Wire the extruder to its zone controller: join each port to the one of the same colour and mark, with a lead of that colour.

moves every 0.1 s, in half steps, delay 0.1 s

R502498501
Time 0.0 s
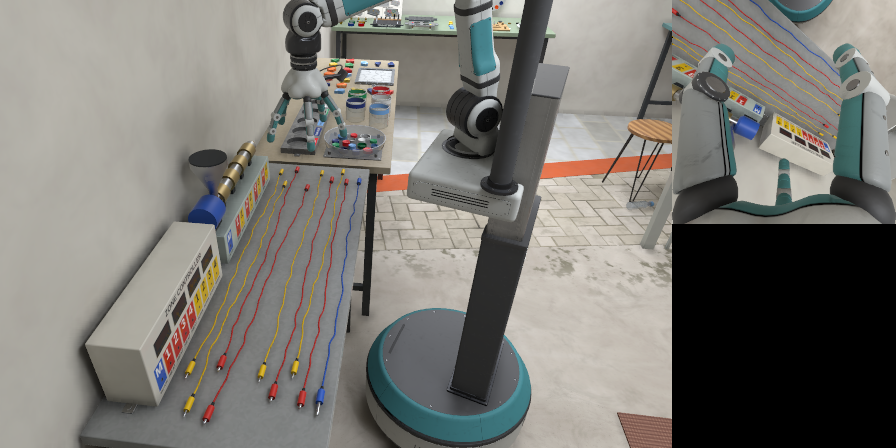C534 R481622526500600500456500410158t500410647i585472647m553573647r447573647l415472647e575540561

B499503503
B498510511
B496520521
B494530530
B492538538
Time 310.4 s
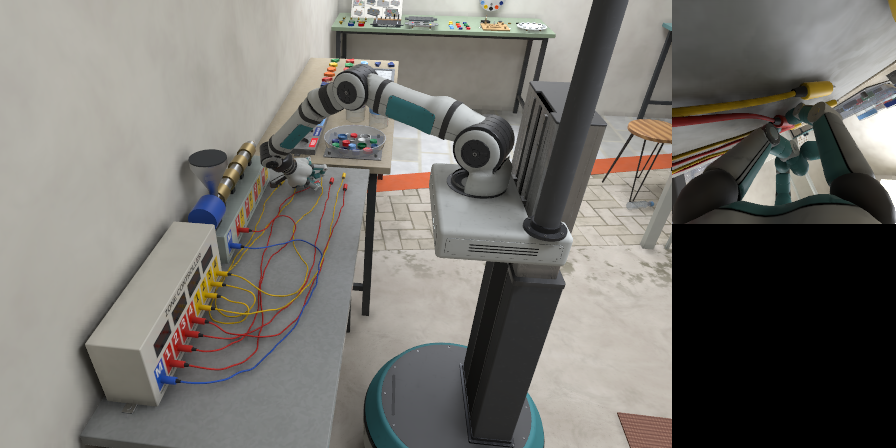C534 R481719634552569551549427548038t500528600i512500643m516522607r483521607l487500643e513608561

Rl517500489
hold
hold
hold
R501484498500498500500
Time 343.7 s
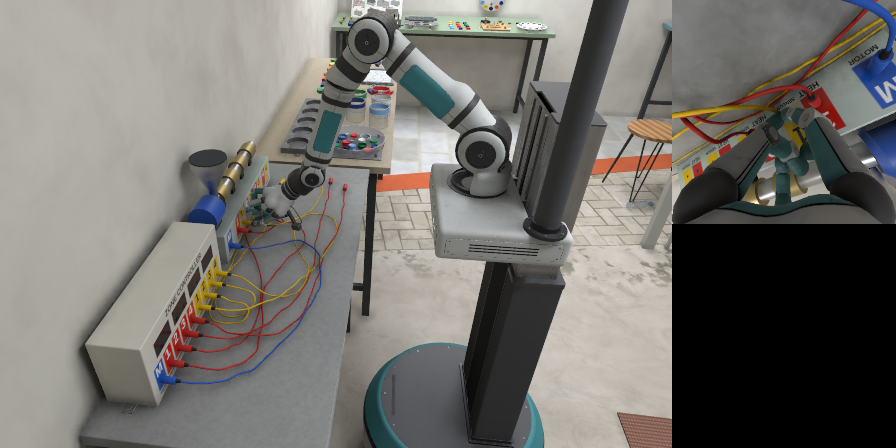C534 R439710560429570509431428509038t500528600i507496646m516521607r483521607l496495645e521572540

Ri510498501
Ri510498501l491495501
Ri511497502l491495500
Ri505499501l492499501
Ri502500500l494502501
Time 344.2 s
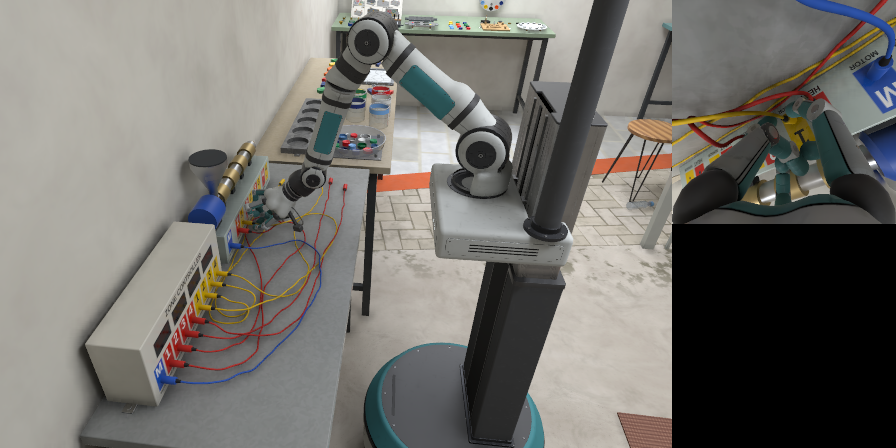C534 R440711559430571509430429509038t500528600i518493647m516521607r483521607l486490645e521573540

hold
Rl499502501
Ri500500499
Rl500501500
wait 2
R512490499500502500500
R523480502500504500500
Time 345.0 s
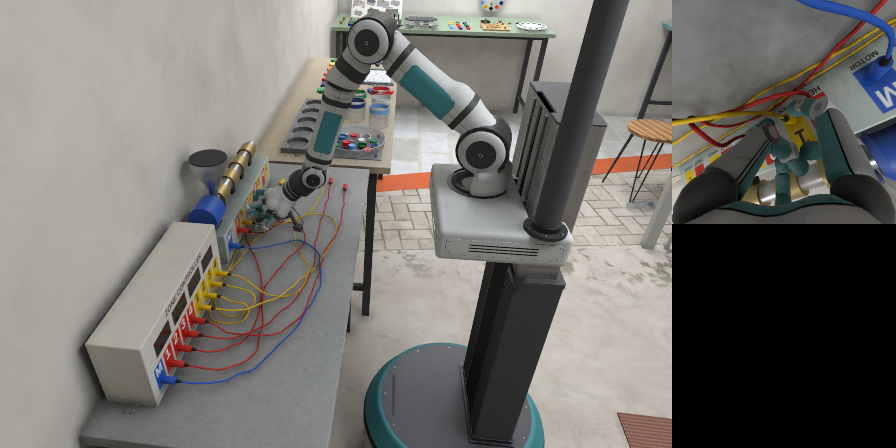C534 R441710559430571509430429509038t500528600i519494646m516521607r483521607l481493647e521572540

R539468515500512500500
R549460531500524498500
R543468547499534496500
R529482561499540496500
R519492567499542496500
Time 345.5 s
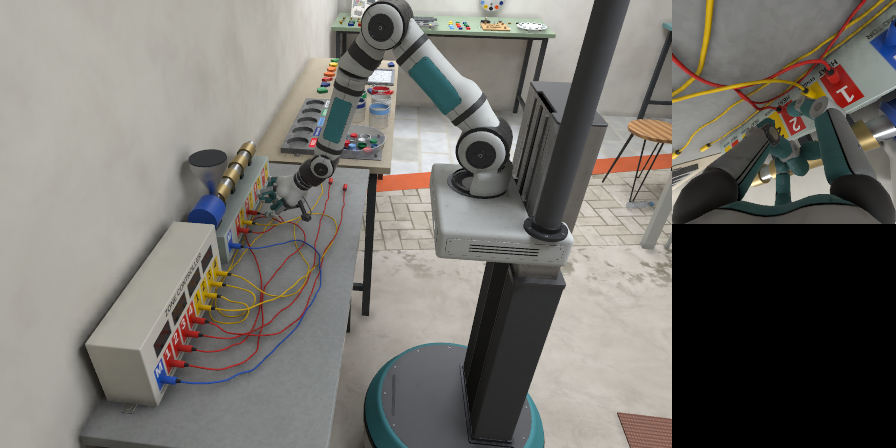C534 R451703570436572525433431527038t500528600i519494646m516521607r483521607l481493647e528564539

R512496567499542496500
R512496567499542496500
R514496566499544496500
R516496566500544498500
R514498566498544499500
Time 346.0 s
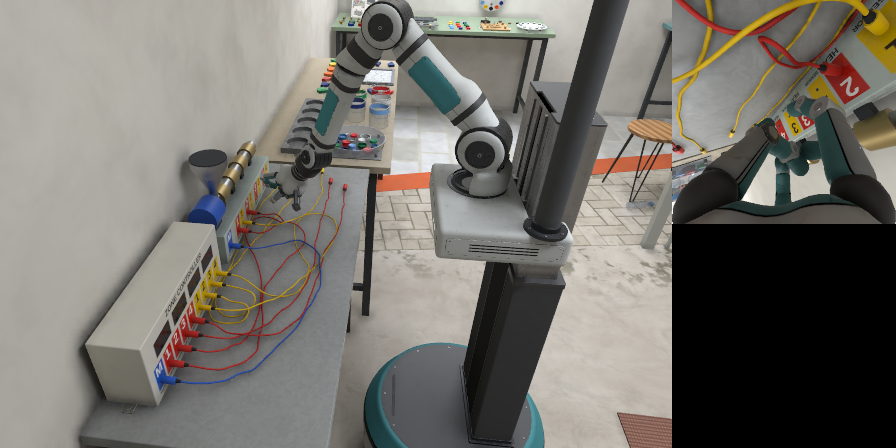C534 R455702589452574547447433552038t500528600i519494646m516521607r483521607l481493647e528565541

R514498566497544497500
R514500566497544497500
R514500566498544499500
R514500566498544499500
R514500566498542499500
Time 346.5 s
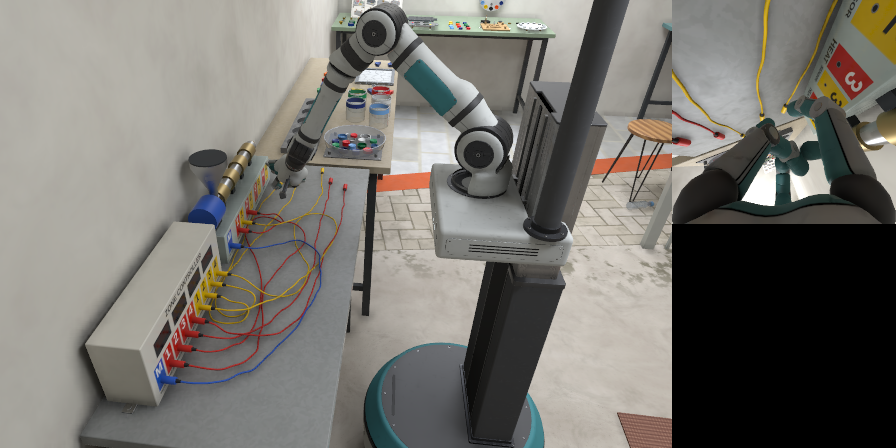C534 R458702608476577559472436572038t500528600i519494646m516521607r483521607l481493647e525570545

R514500566496542499500
R514500565496542499500
R515502562498540499500
R511502555498536500500
R510500547498530500500
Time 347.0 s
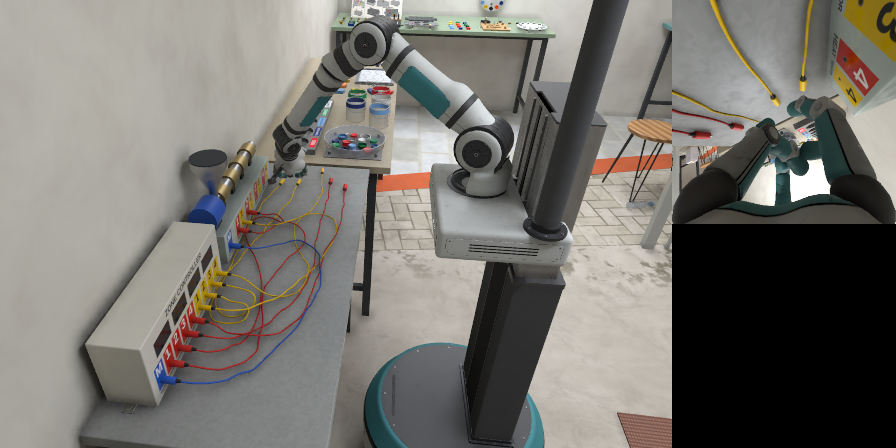C534 R462703625500579561500439579038t500528600i519494646m516521607r483521607l481493647e522579552

R509498537498524500500
R509498527498518500500
R504498517500512500500
R503500512500508500500
hold
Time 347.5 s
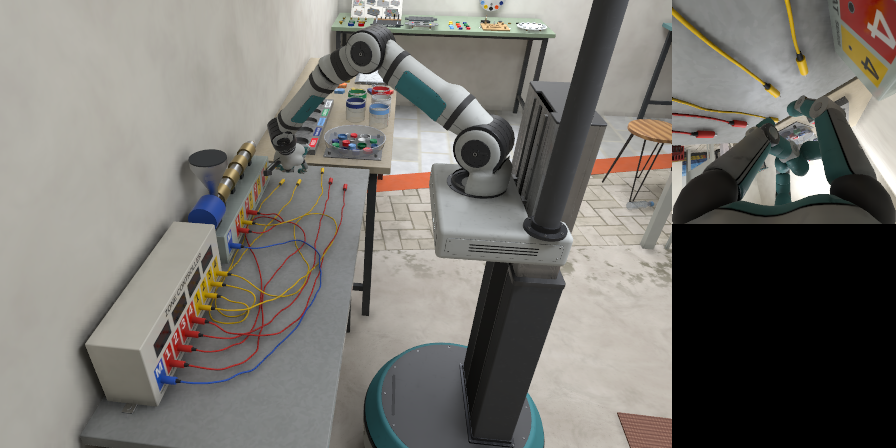C534 R463703632510580559513440579038t500528600i519494646m516521607r483521607l481493647e521583556

hold
hold
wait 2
R502504501504500499500
R505514505506502501500
R508530508510504500500
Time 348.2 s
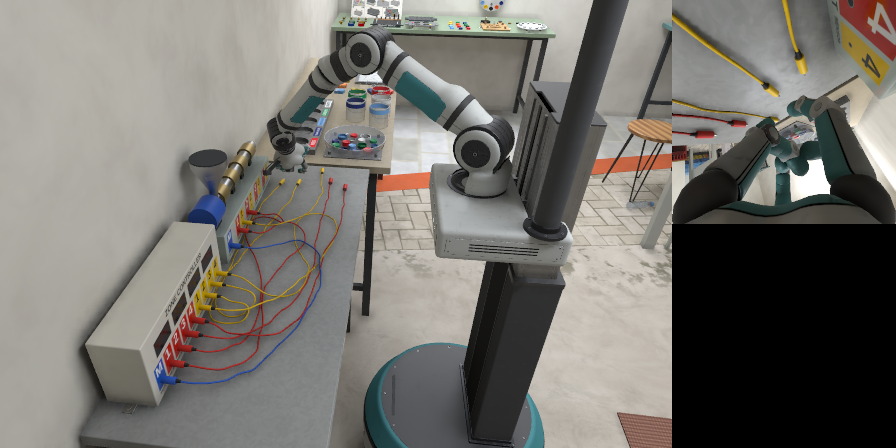C534 R464704633510579560513439578038t500528600i519494646m516521607r483521607l481493647e520585556

R509540510514504499500
R509548510516504496500
R509546510516504496500
R506536509510502500500
R505524505506500501500
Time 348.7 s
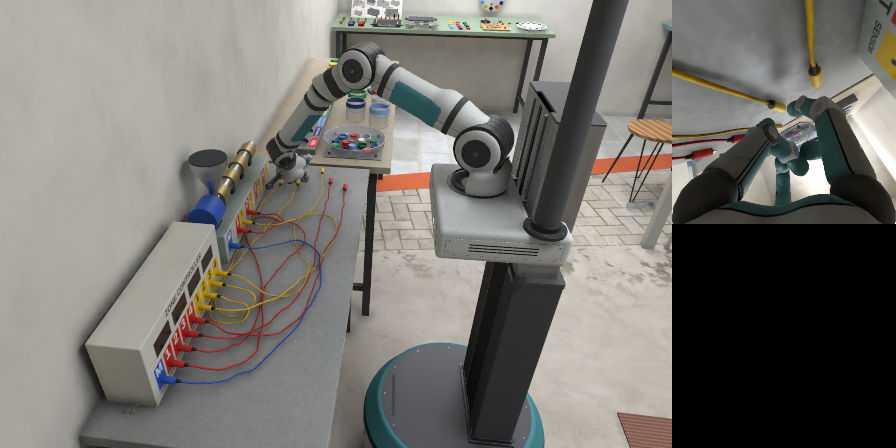C534 R466716636514571569514429569038t500528600i519494646m516521607r483521607l481493647e515596558

R502514501
R502508500
Ri501498501l499498501
Ri502496502l499495502
Ri503494503l498493502
Ri504493503l498491503
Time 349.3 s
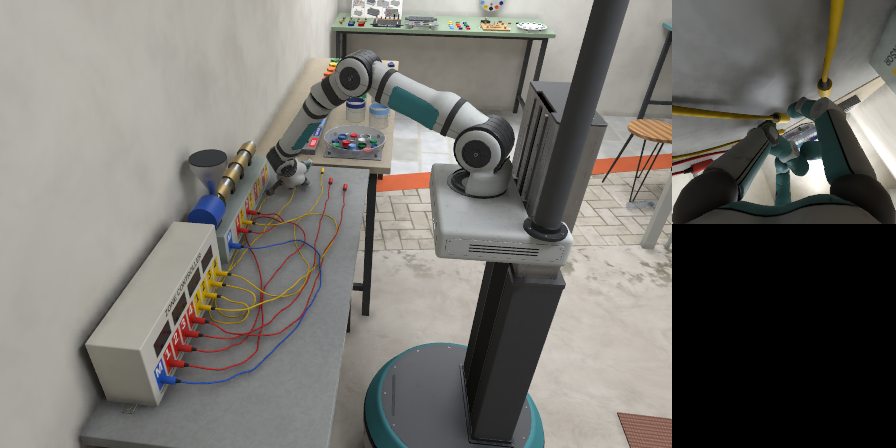C534 R466718637514569571515428568038t500528600i518495646m516521607r483521607l481496646e514598558

R504504499i489500499l511498499
Ri481505489l515502495
Ri481505487
Ri488502491l505498499
Ri491500494l505494499
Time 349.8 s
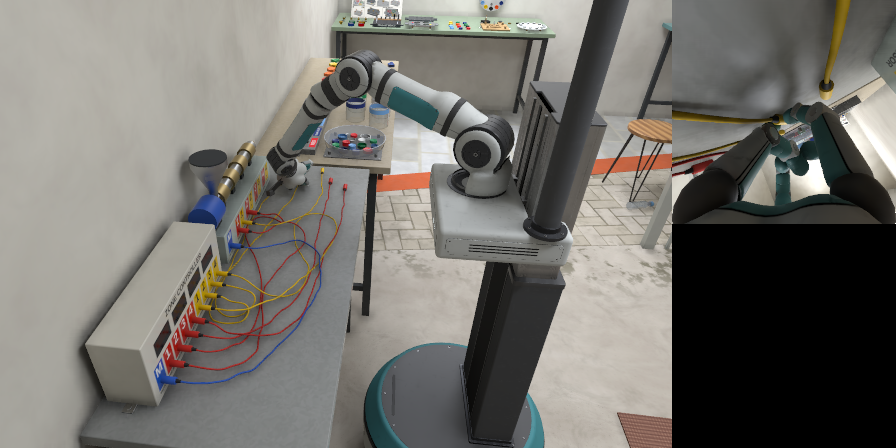C534 R466719637514569571514428568038t500528600i510499642m516521607r483521607l487498646e514598558

Ri493498497l505494499
Ri494498497
Rl504495499
hold
hold
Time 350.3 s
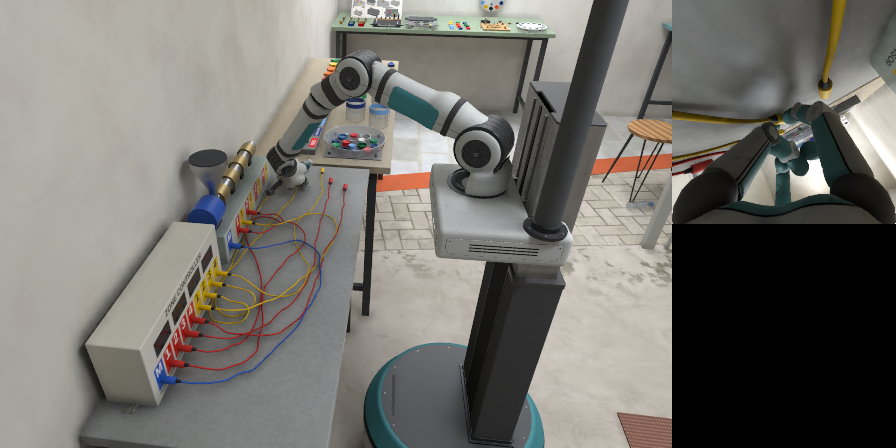C534 R466719637514569571514428568038t500528600i510497642m516521607r483521607l487497646e514598558

hold
Ri483505488l520505487
Ri482505487
hold
Ri484501489l519502488
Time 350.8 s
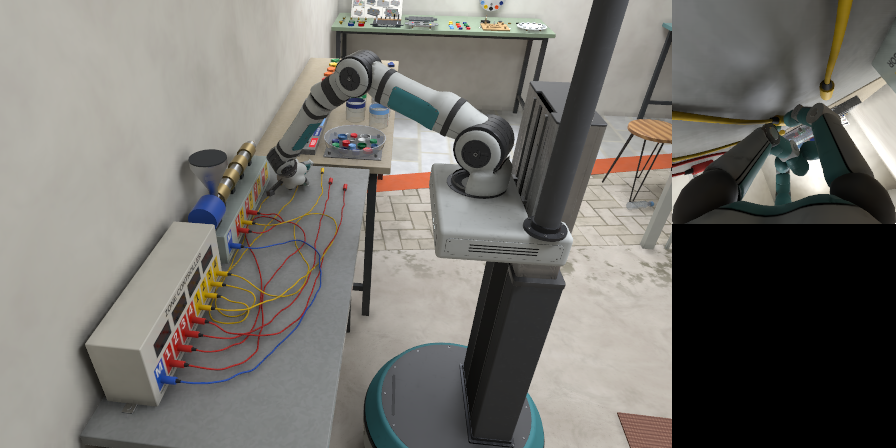C534 R466719637514569571514428568038t500528600i509501641m516521607r483521607l487499646e514598558

hold
hold
Ri484499490
Rl519502488
hold
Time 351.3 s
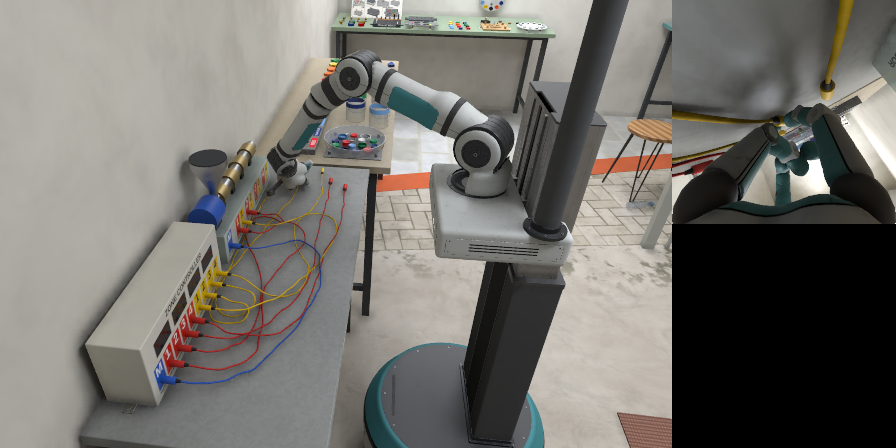C534 R466719637514569570514428568038t500528600i509501641m516521607r483521607l487499646e514598558

hold
R501486498
R501470496500496500500
R498456490500484500500
R498454482500472500500
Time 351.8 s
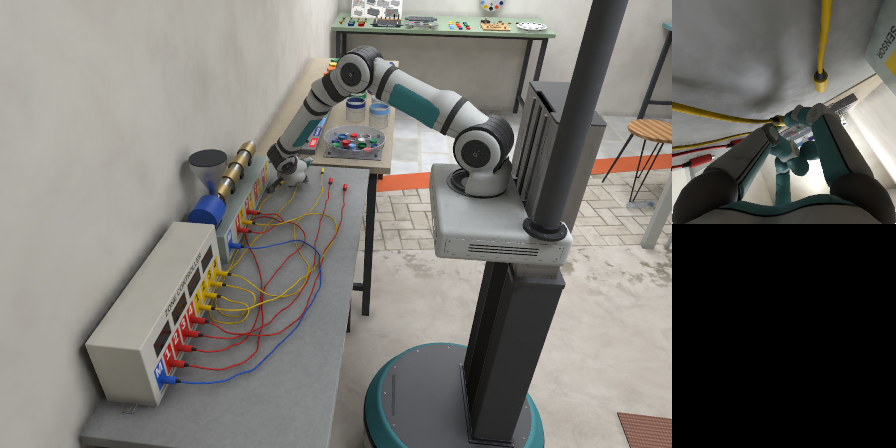C534 R465714636510569571511428569038t500528600i509500641m516521607r483521607l487499646e516593557

R496460476500464500500
R496472474498460500500
R496484474498458499500
R496490474498458499500
R496492474498458500500
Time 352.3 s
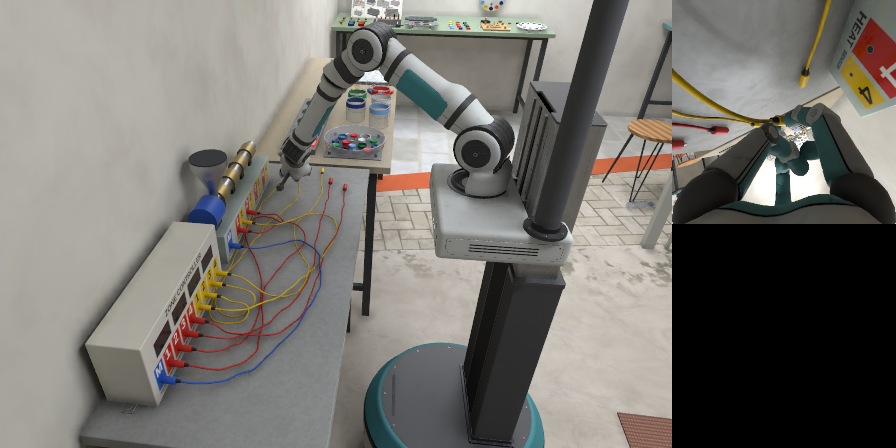C534 R463707629484570569484429568038t500528600i509500641m516521607r483521607l487499646e523579555

R496492474498458500500
R496494474500458500500
R496496474500458500500
R494496475498460500500
R494496477498460500500
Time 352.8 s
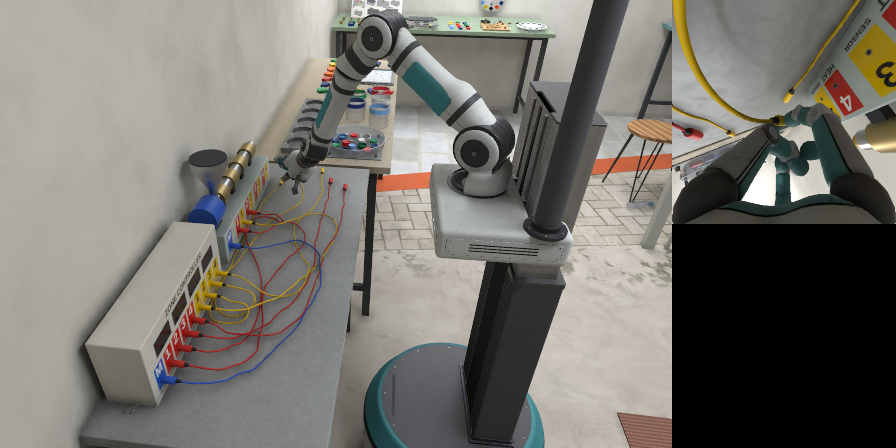C534 R461706621459571557458430558038t500528600i509500641m516521607r483521607l487499646e528574556

R494496477500460500500
R494498477500460500500
R494500477498462499500
R492500477498462499500
R492502477500460500500
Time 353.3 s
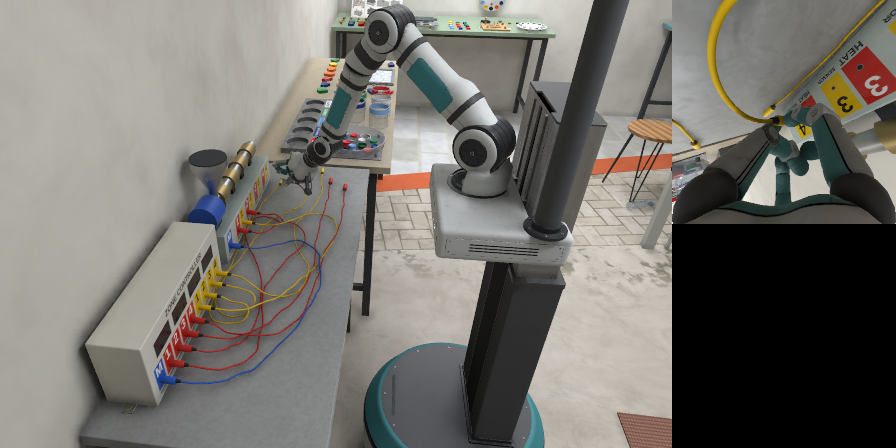C534 R458706615442572538440431540038t500528600i509500641m516522607r483521607l487499646e533572559

R490506476500460500500
R488510478500462500500
R487514481500466500500
R486518485500472498500
R483524490500480498500
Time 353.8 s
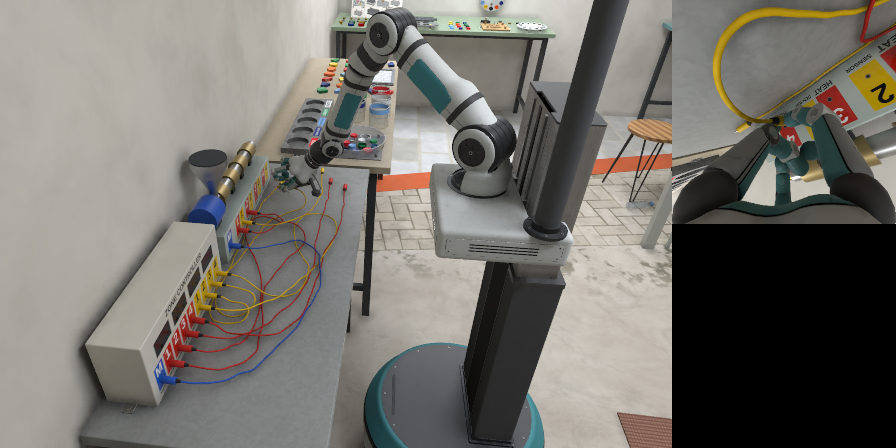C534 R454710609434573518429431518038t500528600i509500641m516521607r483521607l487499646e533576564

R482524492498486500500
R486518495
R494508499
hold
hold
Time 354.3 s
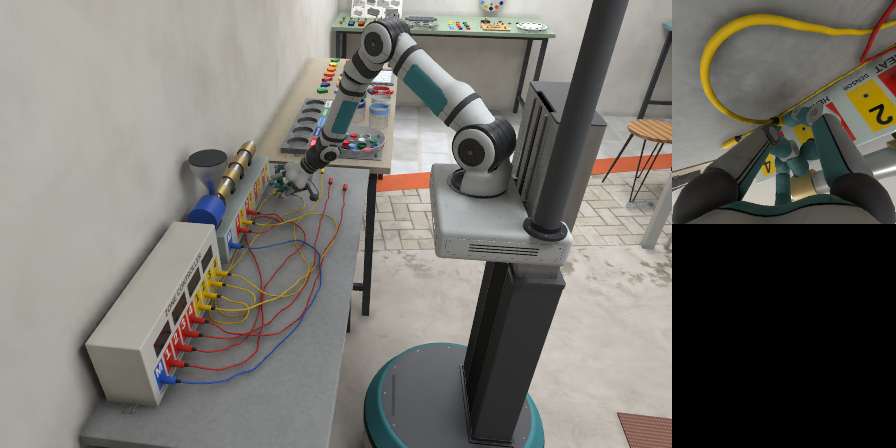C534 R451715608433573513429432514038t500528600i509500641m516521607r483521607l487499646e531580566

hold
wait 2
R498494500
R492490500
R482486500
R476482502502500500500
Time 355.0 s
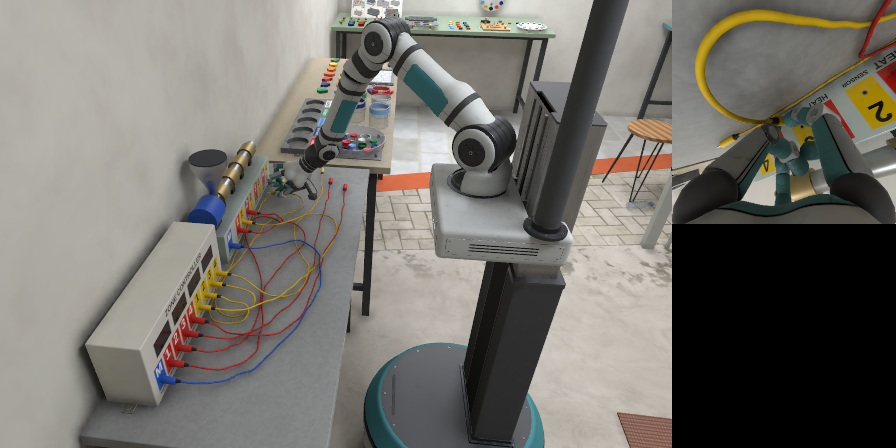C534 R449713608433573513429432514038t500528600i509500641m516521607r483521607l487499646e530580565

R476486502
R478490501
R482496502
R488496501
R492496500
